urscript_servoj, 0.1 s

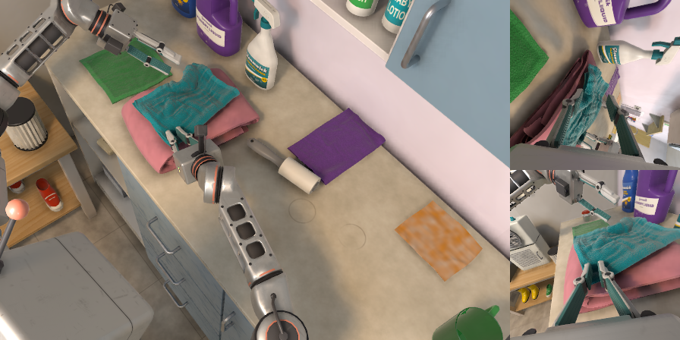R joints 114 -11 -88 62 -91 33 -16, 658 357 74, 20 88 -43, 98 -22 0, 15. L joints 114 66 -71 58 -78 89 -1, 766 521 131, 55 -64 -53, 25 -48 84, 53. Torso joints 133. Camera 275 -238 1050, 41 34 -85, 73 -68 8
servoj([1.9964, -0.1959, -1.5272, 1.0877, -1.5904, 0.5749, -0.2858]) # right
rq_move(229) # right
servoj([1.9982, 1.1444, -1.2458, 1.0106, -1.3598, 1.5498, -0.0183]) # left
rq_move(160) # left
set_torso([0.133])

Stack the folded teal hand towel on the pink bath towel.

servoj([1.9958, -0.1974, -1.5265, 1.0841, -1.5886, 0.5773, -0.2898]) # right
servoj([2.2004, 1.0268, -1.3882, 0.9358, -1.6495, 1.7583, -0.1067]) # left
rq_move(154) # left
